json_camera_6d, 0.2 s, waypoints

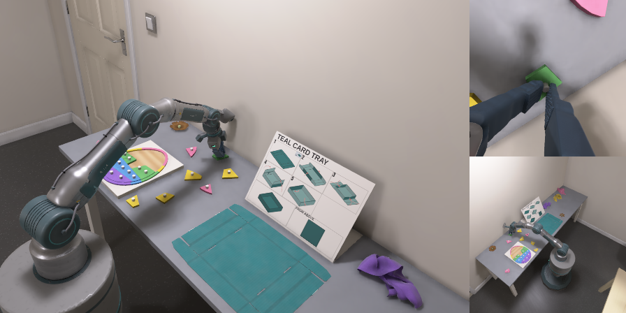R -61 -20 1754, 19 58 79, 10 -81 58, 10. Base. Camera 1768, 5 -82 -57
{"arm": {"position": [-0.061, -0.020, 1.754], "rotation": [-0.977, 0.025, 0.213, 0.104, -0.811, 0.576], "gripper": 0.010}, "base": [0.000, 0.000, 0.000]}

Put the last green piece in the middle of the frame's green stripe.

{"arm": {"position": [-0.069, -0.040, 1.743], "rotation": [-0.981, 0.020, 0.195, 0.101, -0.799, 0.593], "gripper": 0.006}, "base": [0.000, 0.000, 0.000]}
